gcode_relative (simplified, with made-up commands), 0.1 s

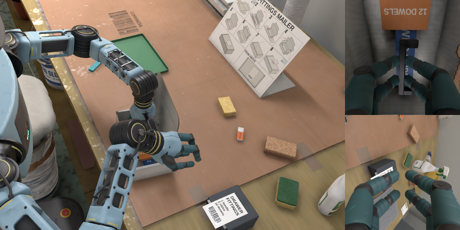R 539 -225 259, 76 2 -64, 64 1 77, 8, tips 18 -12 131, 19 12 131, -19 12 131, -19 -12 131. L 475 56 50, 0 0 -100, -100 -2 0, 5, tips 19 10 130, 19 -11 130, -19 -12 130, -19 9 130. Base. Camera 270 -739 1061, 24 62 -75, 96 -28 8

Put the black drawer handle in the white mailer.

T1 G91 G1 X0.0 Y0.0 Z0.0 A0.0 B0.0 C0.0 S8.5
T2 G91 G1 X-0.3 Y0.0 Z-3.4 A0.0 B0.0 C0.0 S0.0
